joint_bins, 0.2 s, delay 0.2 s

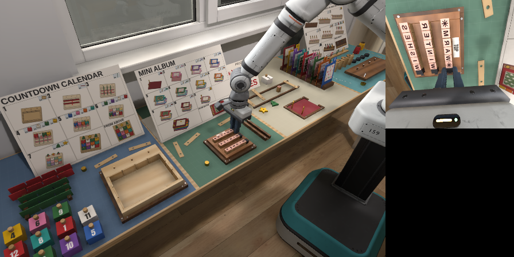R joints 53 51 98 0 31 137, 397 -447 780, 0 0 -100, -18 -98 0, 14. Torso joints 504. Base. Camera 1018 -24 1416, -51 -56 -65, -72 69 -3

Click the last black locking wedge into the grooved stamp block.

128 129 128 128 126 127 15 128 128 128 128
